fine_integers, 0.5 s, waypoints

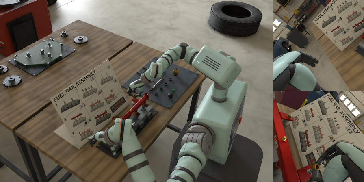R 470 -13 155, 4 2 -100, 91 42 4, 6, tips 15 25 91, 15 49 92, 6 37 54. L 359 425 273, 0 0 -100, -100 0 0, 81, tips 13 10 103, 18 -89 104, 3 -89 105. Base. Camera -67 970 1170, 35 -67 -66, -87 -49 3
47002,-1295,15512,16768,26349,612,567,1483,2495,9093,1511,4900,9227,572,3744,5419,35897,42503,27281,22190,-22203,-1,8060,1266,1029,10332,1784,-8899,10428,344,-8948,10526,0,0,0

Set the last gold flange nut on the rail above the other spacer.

47039,-1396,14406,16711,26269,373,0,1475,3008,8844,1607,4455,8999,573,3747,5410,35906,42504,27281,22200,-22213,-1,8060,1266,1029,10332,1784,-8899,10428,343,-8947,10526,-3,3,3
